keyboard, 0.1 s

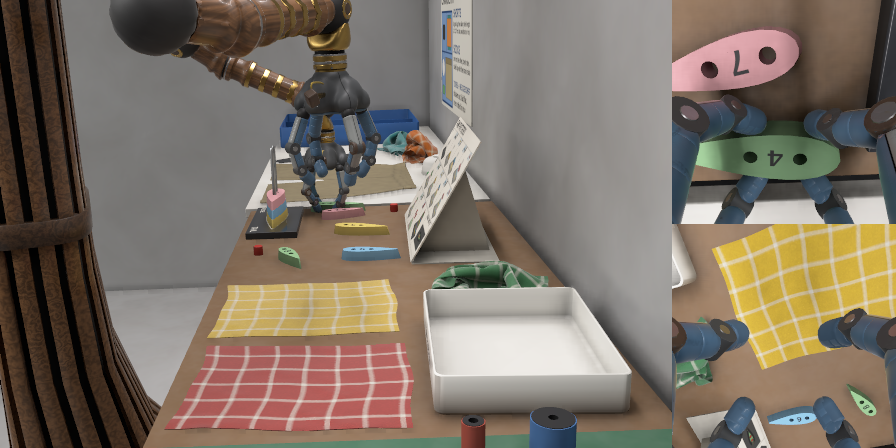R -12 263 1364, 1 100 0, -47 0 88, 85, tips 0 -52 179, 51 0 179, 0 52 179, -52 0 179. L -45 502 2118, 0 100 0, -74 0 -67, 53, tips 0 36 178, 36 3 177, -2 -36 178, -38 -2 178. Base. Camera 522, -1 26 97, 100 4 0

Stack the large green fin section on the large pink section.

R> x1 L> r2 x15
